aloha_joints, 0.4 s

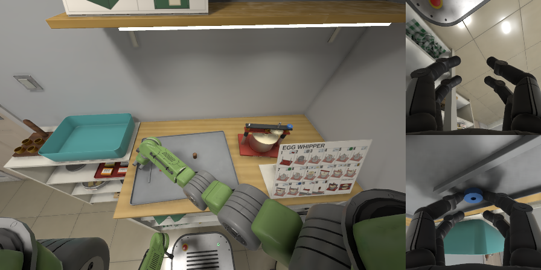R joints -45 48 -6 47 30 -68 -93, 543 321 889, 24 47 -85, -89 46 0, 29, tips 18 -22 146, 18 23 146, -18 24 146, -18 -24 147. L joints -2 -18 -13 72 146 58 147, 130 256 546, -9 24 -97, -83 51 21, 40, tips 18 28 147, 18 -28 147, -18 -28 147, -18 28 147. Torso joints 778. Base. Camera 108 -3 1620, 64 -4 -77, -7 -100 0
[-0.035, -0.307, -0.220, 1.257, 2.556, 1.006, 2.566, 0.32, 0.018, 0.028, 0.147, 0.018, -0.028, 0.147, -0.018, -0.028, 0.147, -0.018, 0.028, 0.147, -0.783, 0.830, -0.110, 0.820, 0.518, -1.189, -1.618, 0.23, 0.018, -0.022, 0.146, 0.018, 0.023, 0.146, -0.018, 0.024, 0.146, -0.018, -0.024, 0.147, 0.778, 0.000, 0.000, 0.000]

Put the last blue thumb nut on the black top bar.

[-0.034, -0.306, -0.220, 1.257, 2.556, 1.006, 2.565, 0.31, 0.018, 0.028, 0.147, 0.018, -0.028, 0.147, -0.018, -0.028, 0.147, -0.018, 0.028, 0.147, -0.783, 0.832, -0.112, 0.817, 0.516, -1.185, -1.620, 0.10, 0.018, -0.016, 0.145, 0.018, 0.015, 0.145, -0.018, 0.016, 0.145, -0.018, -0.015, 0.145, 0.778, 0.000, 0.000, 0.000]
